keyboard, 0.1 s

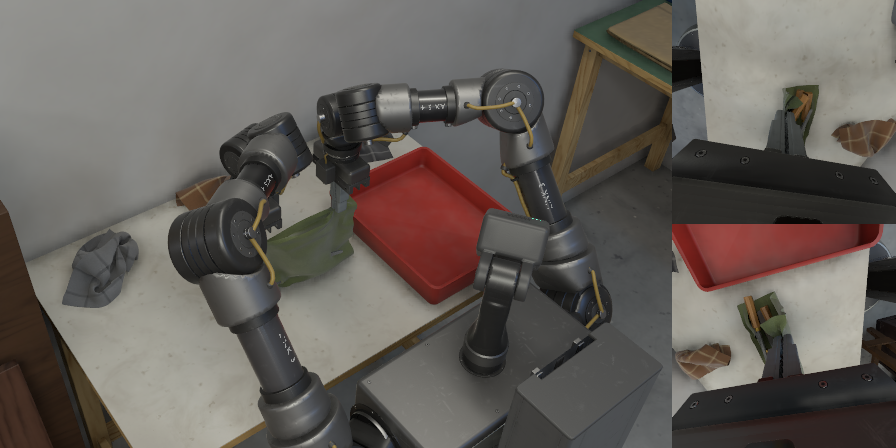R 40 1034 1137, 0 100 0, 60 0 -80, 2. L -109 1034 1025, 0 100 0, -60 -1 80, 2. Base. Camera 1212, 2 69 72, 100 -3 0

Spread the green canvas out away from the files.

R> d7 f2 s9 x2 L> d6 f2 s9 x2
